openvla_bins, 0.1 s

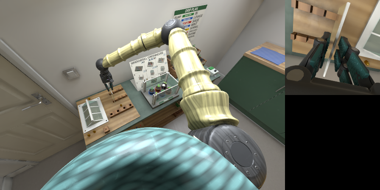R -288 -64 874, -4 63 78, -86 37 -35, 20. Base. Head -25 53. Camera 1666, 0 -60 -80

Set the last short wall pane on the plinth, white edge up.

128 131 132 128 128 128 46 128 128 128 128 128
